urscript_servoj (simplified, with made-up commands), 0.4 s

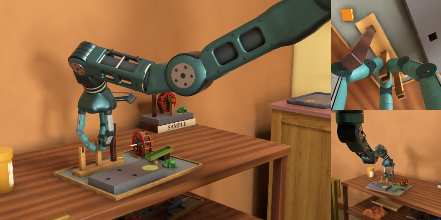R joints -40 53 49 -38 -92 -107, 562 313 72, -1 0 -100, -79 62 1, 8, tips 0 -14 152, 9 5 150, -12 7 152. Torso joints 544. Camera -563 690 412, 87 -44 -21, -45 -89 0
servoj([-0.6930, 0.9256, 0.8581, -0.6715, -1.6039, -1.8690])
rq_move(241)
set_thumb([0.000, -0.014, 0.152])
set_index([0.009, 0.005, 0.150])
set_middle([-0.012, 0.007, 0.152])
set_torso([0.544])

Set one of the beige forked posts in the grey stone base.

servoj([-0.6972, 0.9771, 0.8981, -0.6731, -1.6586, -1.8952])
rq_move(255)
set_thumb([0.000, -0.005, 0.148])
set_index([0.001, 0.000, 0.145])
set_middle([0.000, -0.001, 0.145])
